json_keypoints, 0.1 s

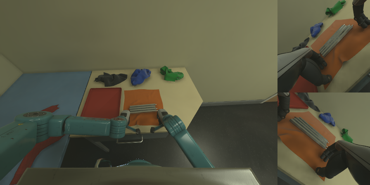R 379 -131 818, 0 0 -100, 100 0 0, 30, tips 15 24 124, 21 69 125, 4 69 125. L 371 71 819, 0 0 -100, -100 0 0, 30, tips 15 -24 124, 21 -70 125, 4 -69 125. Base. Head 0 52. Camera 121 0 1428, 62 0 -78, 0 -100 0
{"right": {"points": [379.0, -130.6, 937.7, 354.0, -130.7, 817.7, 403.8, -130.6, 817.7], "thumb": [15.0, 24.5, 124.1], "index": [21.1, 69.3, 125.4], "middle": [4.3, 69.2, 125.3]}, "left": {"points": [371.5, 71.5, 938.7, 345.9, 71.3, 818.9, 396.0, 71.3, 818.6], "thumb": [15.0, -24.3, 124.2], "index": [21.0, -69.5, 125.1], "middle": [4.1, -69.1, 124.8]}, "base": [0.0, 0.0, 0.000], "head": [0.001, 0.900]}

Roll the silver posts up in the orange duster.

{"right": {"points": [378.9, -130.6, 936.2, 354.1, -130.7, 816.2, 403.7, -130.6, 816.2], "thumb": [14.9, 24.4, 124.2], "index": [21.0, 68.9, 125.4], "middle": [4.3, 69.2, 125.4]}, "left": {"points": [372.5, 71.5, 937.2, 346.7, 71.4, 817.4, 397.2, 71.3, 817.1], "thumb": [15.1, -23.9, 124.3], "index": [21.0, -69.7, 125.2], "middle": [4.1, -68.8, 124.9]}, "base": [0.1, -0.1, 0.000], "head": [0.001, 0.899]}
